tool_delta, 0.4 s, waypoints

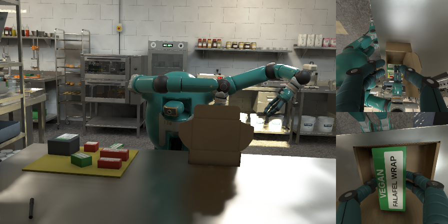R 246 385 1576, -11 99 1, 99 11 -7, 50, tips 0 -34 145, 12 33 147, -12 33 147. L 512 283 1595, -62 79 5, -7 1 -100, 30, tips 0 24 146, 12 -23 147, -12 -23 147. Base. Camera 530, 1 18 98, 100 -3 0

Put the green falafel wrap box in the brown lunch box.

R490512557500500501485t500510498i500491498m500491498 L500500500500500500499t500501499i500500500m500500500 B500500500
